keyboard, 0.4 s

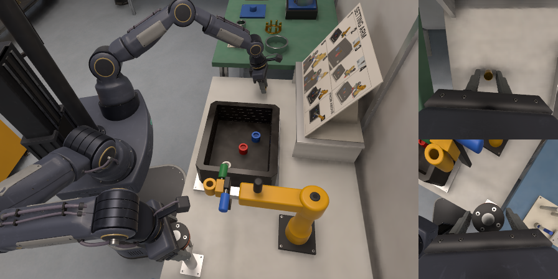R -131 628 201, 27 95 12, 41 0 -91, 80. L 175 859 945, 24 97 -7, -28 0 -96, 36. Base. Camera 884, -7 79 61, 100 9 0

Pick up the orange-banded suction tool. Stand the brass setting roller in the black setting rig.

R> d1 f3 x40 L> a1 x36
